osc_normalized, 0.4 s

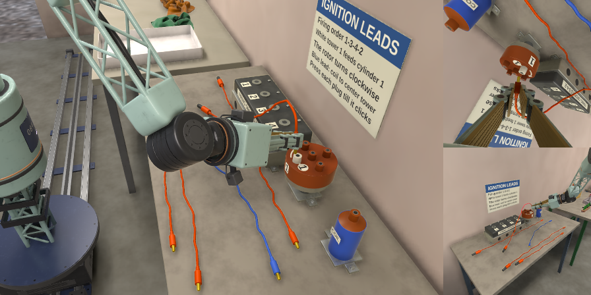R 865 -556 203, 82 37 -44, -52 80 -29, 14. Camera 539 -1132 712, 20 74 -64, 97 -26 0

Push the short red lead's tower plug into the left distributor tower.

[0.112, 0.169, 0.035, 0.354, -0.107, -0.253, 1.00]
